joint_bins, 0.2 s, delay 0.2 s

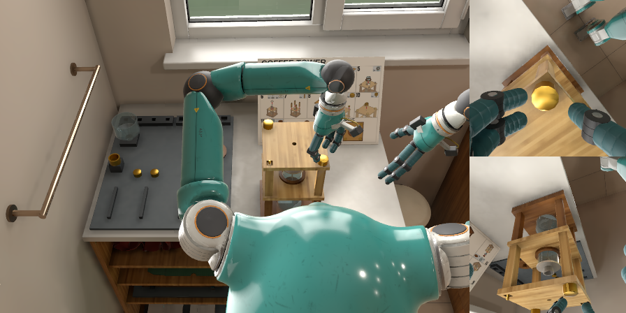R joints 61 86 -21 131 -61 76 79, 328 -171 1133, 14 53 -84, -97 24 0, 126, tips 0 -75 146, 12 74 147, -12 74 147. L joints 110 37 -62 106 -70 101 -121, 330 -7 1129, 1 2 -100, -80 60 1, 35, tips 0 27 145, 12 -25 146, -12 -26 146. Torso joints 485. Base. Camera -471 95 1971, 67 10 -74, 11 -99 -4

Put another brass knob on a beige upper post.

127 128 128 128 128 128 127 255 128 128 128 128 128 128 128 128 128 125 151 123 134 132 126 155 83 128 128 128 128 128 128 128 128 128 128 128 128 128
